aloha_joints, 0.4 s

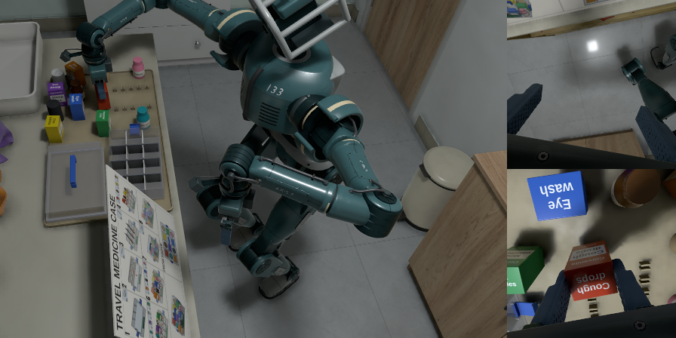R joints 92 78 -93 102 -90 89 -141, 416 -428 891, 0 0 -100, -28 -96 0, 47. L joints 124 62 -106 116 111 -97 7, 381 268 1022, 0 0 -100, -72 -69 0, 110. Torso joints 326. Base. Camera 783 780 2008, -42 -48 -77, -82 57 9
[2.170, 1.083, -1.843, 2.023, 1.931, -1.689, 0.118, 1.00, 1.613, 1.366, -1.626, 1.772, -1.563, 1.557, -2.455, 0.43, 0.326, 0.000, 0.000, 0.000]

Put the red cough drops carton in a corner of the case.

[2.173, 1.083, -1.844, 2.022, 1.933, -1.690, 0.117, 1.00, 1.796, 1.337, -1.601, 1.797, -1.475, 1.743, -2.380, 0.40, 0.325, 0.000, 0.000, 0.000]
